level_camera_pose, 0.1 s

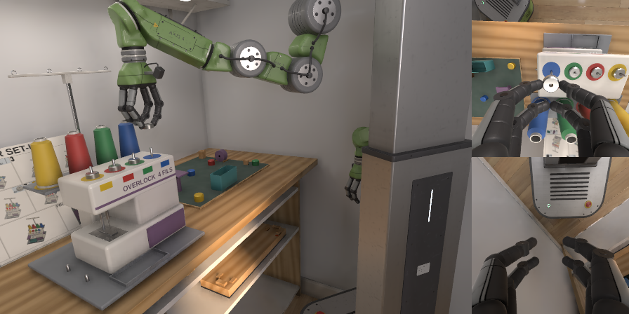R 480 549 1189, 0 100 0, -95 0 -32, 40, tips 18 -28 146, 18 28 147, -18 28 147, -18 -28 147. L -252 117 806, -2 100 1, -54 0 -84, 23, tips 18 20 146, 18 -19 146, -18 -8 142, -18 7 142. Base. Camera 1236, -2 27 96, 100 7 0
R620637547500600500405500468040t500500500i500500500m500500500r500500500 L437529451498600501446500416023t500500500i500500500m500500500r500500500 B500500500

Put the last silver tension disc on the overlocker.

L437535451498600501446500416008t500491497i500514496r500499500
